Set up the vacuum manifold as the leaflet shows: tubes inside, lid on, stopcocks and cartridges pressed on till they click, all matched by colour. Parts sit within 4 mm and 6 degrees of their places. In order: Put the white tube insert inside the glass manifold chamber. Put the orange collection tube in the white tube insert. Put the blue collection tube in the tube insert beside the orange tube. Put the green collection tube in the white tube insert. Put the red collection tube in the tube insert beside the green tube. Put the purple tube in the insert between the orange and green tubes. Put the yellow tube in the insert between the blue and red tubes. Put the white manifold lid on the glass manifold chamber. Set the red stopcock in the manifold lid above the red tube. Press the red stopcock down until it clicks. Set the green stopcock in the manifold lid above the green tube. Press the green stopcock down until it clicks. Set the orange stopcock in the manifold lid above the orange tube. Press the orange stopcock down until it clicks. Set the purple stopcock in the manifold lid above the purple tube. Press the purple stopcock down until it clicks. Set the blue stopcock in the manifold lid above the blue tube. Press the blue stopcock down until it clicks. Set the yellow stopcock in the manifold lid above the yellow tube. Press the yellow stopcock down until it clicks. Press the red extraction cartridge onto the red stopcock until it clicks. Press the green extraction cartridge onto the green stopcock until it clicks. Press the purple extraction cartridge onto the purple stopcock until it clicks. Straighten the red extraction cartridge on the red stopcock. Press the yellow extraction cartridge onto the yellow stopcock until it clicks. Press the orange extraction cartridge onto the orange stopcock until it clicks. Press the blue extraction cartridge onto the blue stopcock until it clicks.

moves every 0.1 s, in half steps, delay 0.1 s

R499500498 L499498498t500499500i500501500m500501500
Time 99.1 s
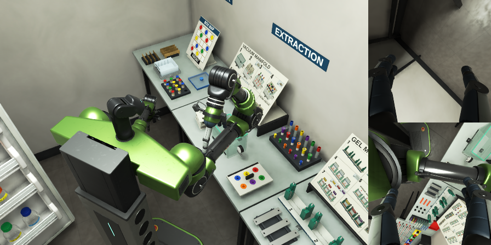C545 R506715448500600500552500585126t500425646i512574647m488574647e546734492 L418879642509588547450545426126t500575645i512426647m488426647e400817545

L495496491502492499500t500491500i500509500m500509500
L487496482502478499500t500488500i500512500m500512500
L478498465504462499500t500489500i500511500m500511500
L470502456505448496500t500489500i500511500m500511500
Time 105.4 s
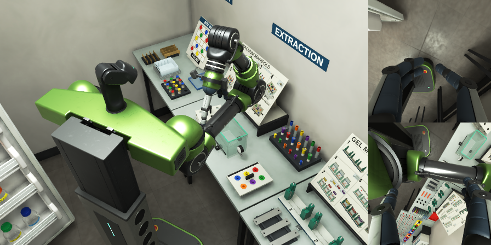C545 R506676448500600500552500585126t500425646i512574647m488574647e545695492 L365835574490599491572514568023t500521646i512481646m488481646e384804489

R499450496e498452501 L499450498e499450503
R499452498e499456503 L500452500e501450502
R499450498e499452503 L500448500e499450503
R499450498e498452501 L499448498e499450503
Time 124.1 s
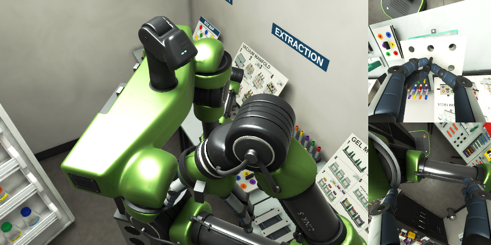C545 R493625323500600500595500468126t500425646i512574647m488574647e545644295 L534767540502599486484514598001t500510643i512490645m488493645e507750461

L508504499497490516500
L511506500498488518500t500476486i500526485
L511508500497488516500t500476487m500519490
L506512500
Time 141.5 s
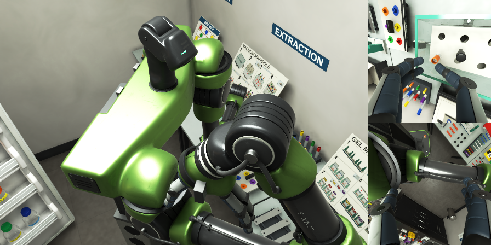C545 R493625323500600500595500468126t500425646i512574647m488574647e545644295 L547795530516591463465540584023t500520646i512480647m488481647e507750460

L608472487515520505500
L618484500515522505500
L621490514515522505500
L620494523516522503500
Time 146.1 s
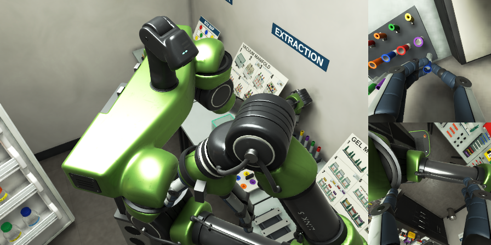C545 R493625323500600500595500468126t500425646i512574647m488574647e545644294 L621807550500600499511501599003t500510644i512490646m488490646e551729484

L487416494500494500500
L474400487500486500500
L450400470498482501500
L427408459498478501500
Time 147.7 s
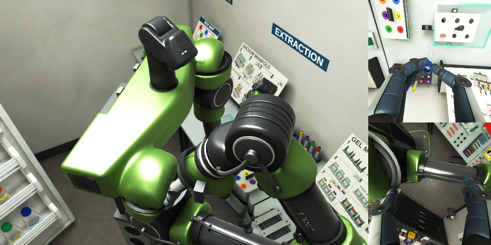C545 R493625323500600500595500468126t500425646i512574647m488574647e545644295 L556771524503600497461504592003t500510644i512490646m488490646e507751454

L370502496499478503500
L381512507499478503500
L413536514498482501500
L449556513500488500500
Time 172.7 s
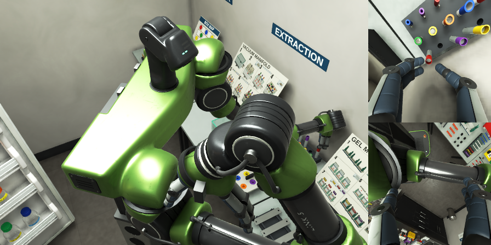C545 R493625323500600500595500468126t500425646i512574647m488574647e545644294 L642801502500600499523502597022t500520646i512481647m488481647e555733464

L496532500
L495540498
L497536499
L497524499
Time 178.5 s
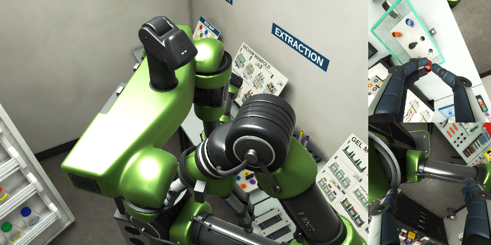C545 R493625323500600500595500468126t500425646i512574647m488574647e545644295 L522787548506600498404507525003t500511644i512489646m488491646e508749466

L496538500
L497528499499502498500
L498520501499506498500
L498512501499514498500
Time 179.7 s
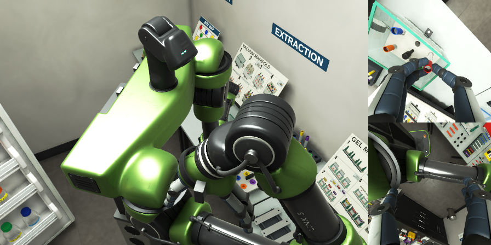C545 R493625323500600500595500468126t500425646i512574647m488574647e545644295 L522795549507600494417509555003t500511644i512490646m488491646e506750461

hold
hold
hold
L499506498507500506500
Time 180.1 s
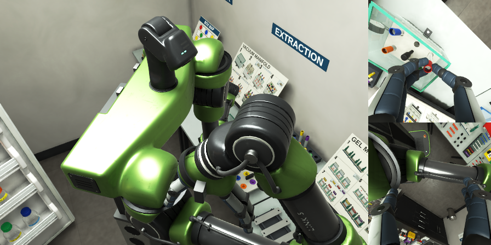C545 R493625323500600500595500468126t500425646i512574647m488574647e545644295 L522796549507600494418509556003t500511644i512490646m488491646e506750461

L501512497512500515500
L502520495516500524500
L503524497519500527500
L501526497519500527500
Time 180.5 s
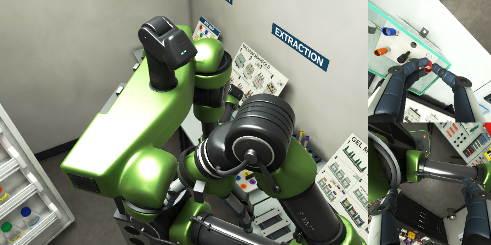C545 R493625323500600500595500468126t500425646i512574647m488574647e545644295 L522799548494600503417494556004t500511645i512490645m488491646e506751458

L501528497518500525500
L500520500511488517500
L498512501505474509500t500486494i500511495m500510496
L498504501501462502500
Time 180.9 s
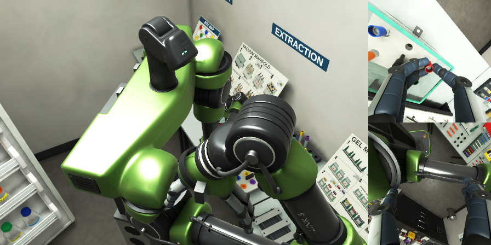C545 R493625323500600500595500468126t500425646i512574647m488574647e545644294 L523803548482598510415480549004t500512645i512490645m488491645e507750458

L497504499500460500500
L498502501500466500500
L496504500500478500500t500486494m500509497
L498506501500502500500
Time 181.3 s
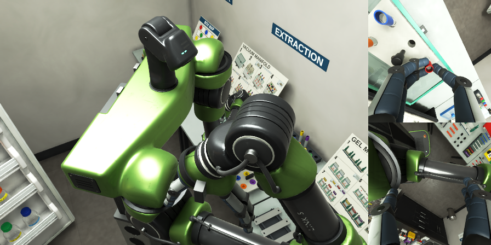C545 R493625323500600500595500468126t500425646i512574647m488574647e545644294 L523804548481598506407480531004t500512645i512490645m488491646e509750463

L498508501500524500500i500510496
L497510499501536502500t500487494
L497510499501538502500
L498508501500532500500m500508497
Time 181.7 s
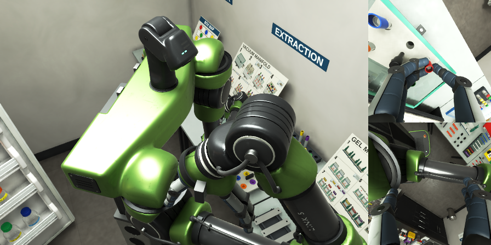C545 R493625323500600500595500468126t500425646i512574647m488574647e545644295 L523805548482598509414479546004t500512645i512490645m488491646e507750459

L498506501500526500500t500488495i500509496
L496504501t500486493i500511495m500509496
Lt500488495i500509496m500507497
hold
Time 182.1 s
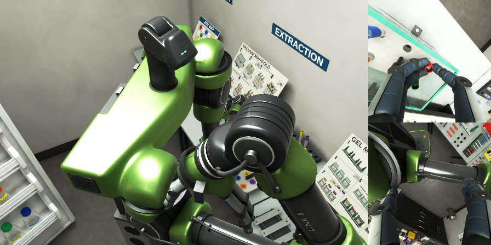C545 R493625323500600500595500468126t500425646i512574647m488574647e545644295 L523806549483598511420480556004t500512645i512490645m488491646e506751457

L498500501t500488494
Lt500487494i500510496m500508497
hold
Lt500486494i500511496
L498500501m500509496
hold
L498502501
hold
L496500501
hold
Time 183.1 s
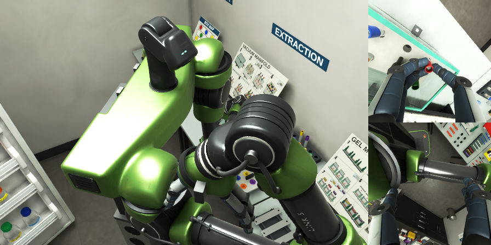C545 R493625323500600500595500468126t500425646i512574647m488574647e545644295 L523807549483598511419480556004t500512645i512490645m488491646e506751457

hold
Lt500493497i500505498m500504498
Lt500501500i500501500m500501500
Lt500502500i500499500m500499500
Lt500503500i500497500m500497500
Lt500504500i500496500m500496500
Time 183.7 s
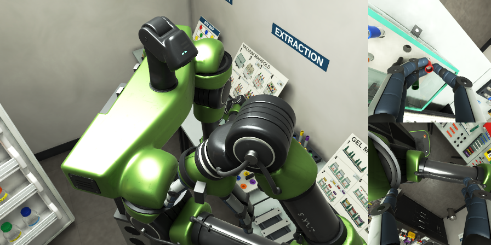C545 R493625323500600500595500468126t500425646i512574647m488574647e545644294 L523806549483598511420479556007t500513645i512488646m488490646e506751457

Lt500507500i500493500m500492500
Lt500508501i500492501m500492501
Lt500510501i500492501
Lt500510502i500493501
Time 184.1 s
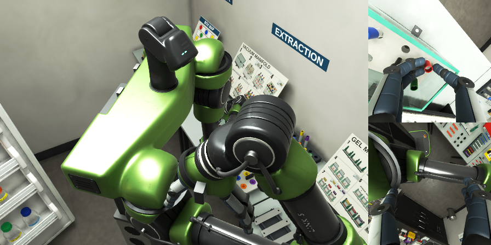C545 R493625323500600500595500468126t500425646i512574647m488574647e545644294 L523806548482598512420479556017t500515644i512482646m488482646e506751456

Lt500510502m500499500
L498486505t500510502
L498460505t500510502
L506438504499504498500
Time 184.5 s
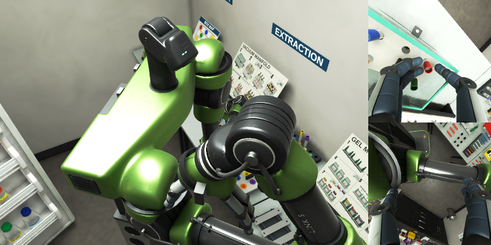C545 R493625323500600500595500468126t500425646i512574647m488574647e545644294 L523804548482598512420479556026t500522645i512477647m488481646e506751456

L525428497497508497500i500502500
L554438486497514497500t500500501i500504500
L588454477496522495500t500496499
L613472470496528495500t500494499
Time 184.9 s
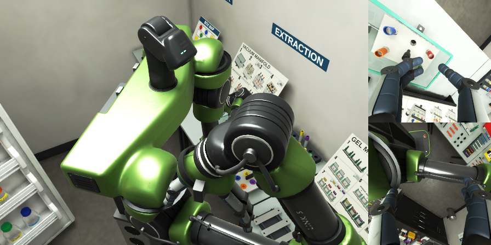C545 R493625323500600500595500468126t500425646i512574647m488574647e545644295 L531793547485598512424481562028t500525647i512480647m488481646e507751457

L623482468496530495500
L625488468495530493500
L625490470493530494500
L625492468493530494500
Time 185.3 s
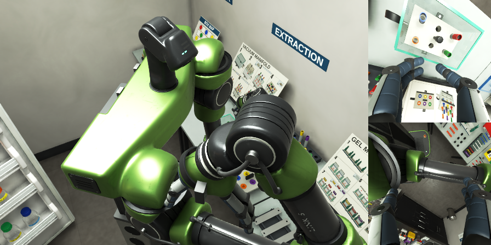C545 R493625323500600500595500468126t500425646i512574647m488574647e545644295 L554790541490599511437485576023t500521646i512481647m488481646e512750460

L625494470493530494500
L625496468493530494500
L625496468493530494500
L627496467493530494500
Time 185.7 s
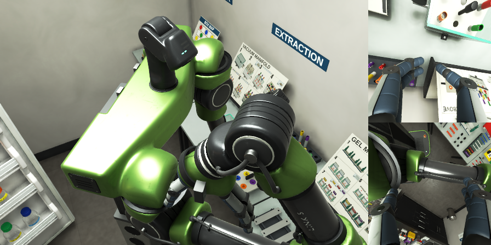C545 R493625323500600500595500468126t500425646i512574647m488574647e545644294 L578790535495599509452490587023t500521646i512481647m488481646e521748463

L625498470494530496500
L625502470492530497500
L625504470492530497500
L625506468492530495500
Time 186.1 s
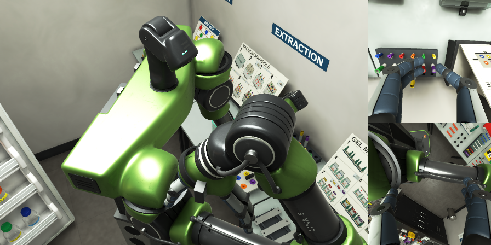C545 R493625323500600500595500468126t500425646i512574647m488574647e545644294 L601790529497600505469494595023t500521646i512481647m488481646e533744467

L625510468494530496500
L623518468494530496500
L617528471492530497500
L597538474492526497500
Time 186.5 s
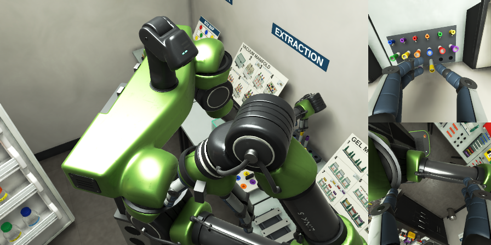C545 R493625323500600500595500468126t500425646i512574647m488574647e545644294 L624794524499600501487499599023t500521646i512481647m488481646e548736470

L568544481495522498500
L537538490497514497500
L513522495
hold
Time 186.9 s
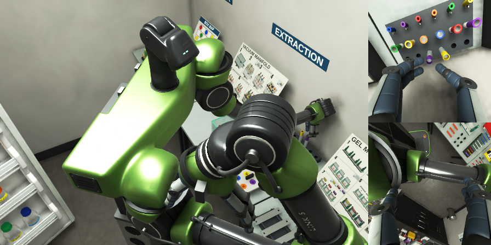C545 R493625323500600500595500468126t500425646i512574647m488574647e545644294 L634801521500600498497502600023t500521646i512481647m488481646e555732471

hold
hold
hold
L498498501
hold
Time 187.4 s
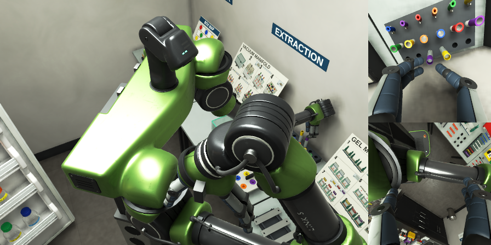C545 R493625323500600500595500468126t500425646i512574647m488574647e545644294 L634801521501600498497502600023t500521646i512481647m488481646e555732471

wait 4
L497496499
hold
hold
hold
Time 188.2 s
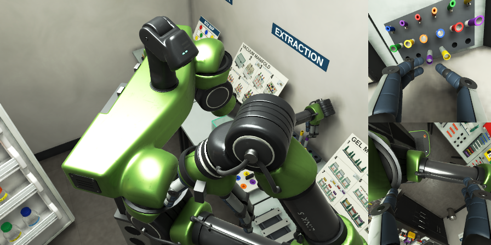C545 R493625323500600500595500468126t500425646i512574647m488574647e545644294 L634801521501600498497502600023t500521646i512481647m488481646e555732471

L497514499
L497530499501502502500
L497540499
L497536499
L497524499
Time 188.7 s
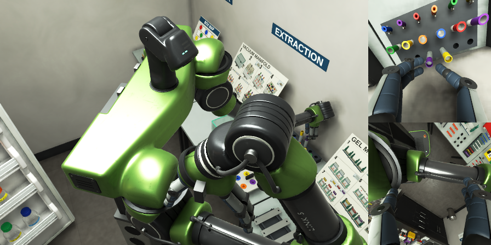C545 R493625323500600500595500468126t500425646i512574647m488574647e545644294 L634806521499600498498502600023t500521646i512481647m488481646e556730472

hold
L498500501
L496498500
hold
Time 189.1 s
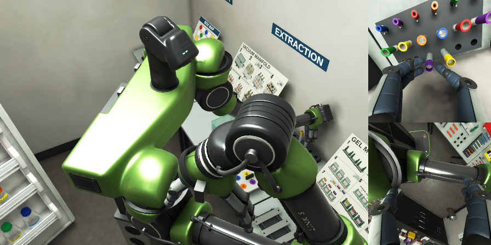C545 R493625323500600500595500468126t500425646i512574647m488574647e545644294 L634808521500600498498502600023t500521646i512481647m488481646e557730472

Lt500496500i500504500m500504500
Lt500495500i500505500m500505500
Lt500495500i500505500
Lt500495500i500505500m500505500
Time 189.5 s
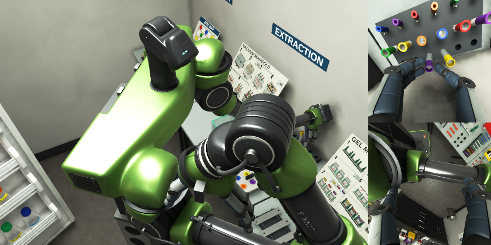C545 R493625323500600500595500468126t500425646i512574647m488574647e545644294 L633809521500600498498502600015t500516646i512485647m488485646e557730472

Lt500495500i500505500m500505500
Lt500498499i500502499m500501499
Lt500490496i500508497m500507497
Lt500482491i500514494m500513494
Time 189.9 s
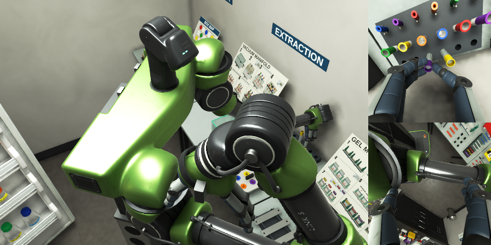C545 R493625323500600500595500468126t500425646i512574647m488574647e545644294 L633808521500600498498502600007t500512645i512488646m488488646e557730472

L497492499t500478488i500518492m500518492
L497470499t500480489
L496442500500498500500
L482416503500494500500
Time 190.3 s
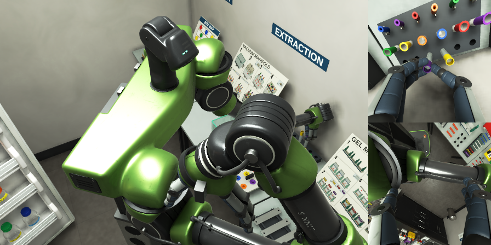C545 R493625323500600500595500468126t500425646i512574647m488574647e545644294 L634804521500600498498502600003t500509643i512489646m488489645e555731472

L462402508500488500500
L438398513500484500500
L416404517500482500500
L399414521498480501500
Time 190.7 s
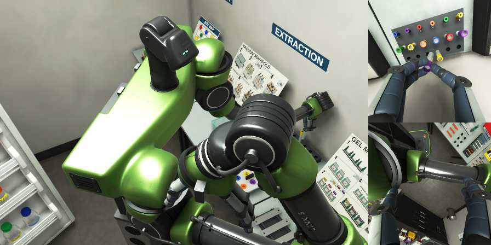C545 R493625323500600500595500468126t500425646i512574647m488574647e545644294 L624787523500600499489501599003t500509643i512489646m488489645e548736470

L389424523498480501500
L383434525498480501500
L380442526498480501500
L376450528498480501500
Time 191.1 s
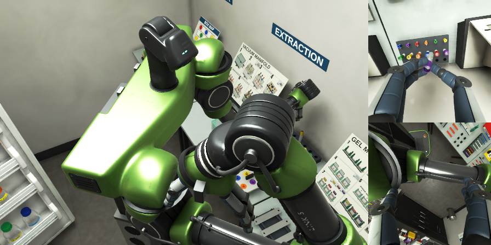C545 R493625323500600500595500468126t500425646i512574647m488574647e545644294 L605774528501600498477502597003t500509643i512489646m488489645e536742469

L374458529499480503500
L369466528499480503500t500482491i500518492
L369474528499480503500
L368482529500480500500
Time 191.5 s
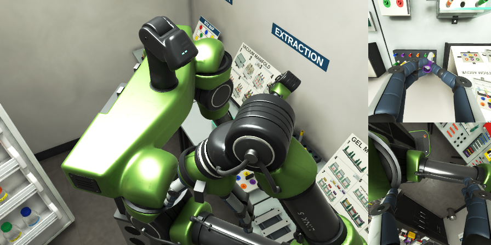C545 R493625323500600500595500468126t500425646i512574647m488574647e545644294 L582768533501600497465503594003t500509643i512490646m488489645e526746468

L369488528500480500500
L368496529498480501500
L369506528498480501500
L371518527498480501500
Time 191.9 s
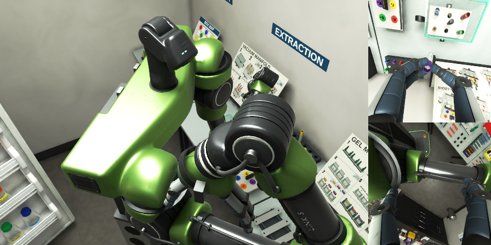C545 R493625323500600500595500468126t500425646i512574647m488574647e545644295 L558767538502600496454504589003t500509643i512490646m488490645e516749465

L380532526501480502500
L411550519501484502500
L444564510
L474570505500496500500
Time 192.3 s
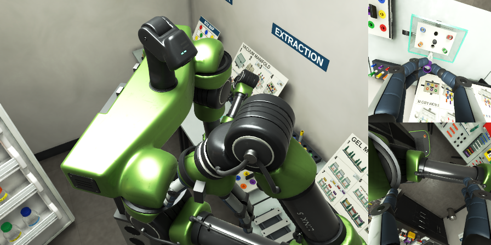C545 R493625323500600500595500468126t500425646i512574647m488574647e545644295 L541775542502600496445504584003t500509643i512490646m488490645e509750460

L490564502
L497542499
hold
L498502501
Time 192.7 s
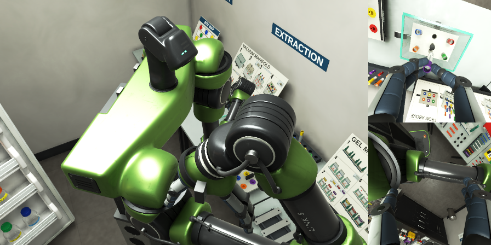C545 R493625323500600500595500468126t500425646i512574647m488574647e545644295 L540784542502600496445504583003t500509643i512490646m488490645e507750458

hold
hold
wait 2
L499518503495498498500
L498538505492498497500
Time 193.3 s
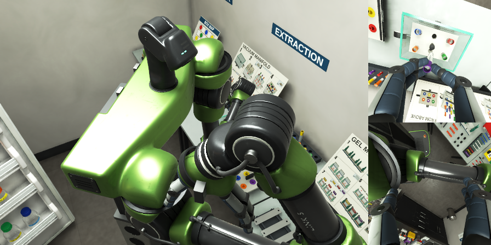C545 R493625323500600500595500468126t500425646i512574647m488574647e545644295 L540784542503600496444505583003t500509643i512490646m488490645e507750458

L498546505490498495500
L497542503
L498532501497502497500
L497524499499504498500
